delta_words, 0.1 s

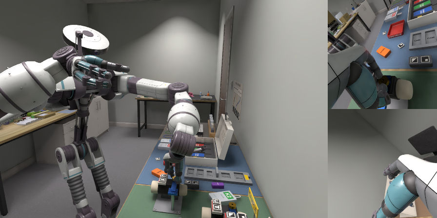R -138 32 604, 97 18 -15, -18 13 -98, 119, tips 21 -14 152, 30 130 154, 6 130 155. L 44 523 845, 0 100 0, 41 0 -91, 7, tips 26 -38 133, 26 -76 135, 9 -54 80. Base. Camera 626, 0 22 97, 100 0 0

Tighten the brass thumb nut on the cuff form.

R right 2 tipaway 0t500500500 L right 3 down 2 away 2 cw 2 close 7t499486494i503515492m500498499 B500500500
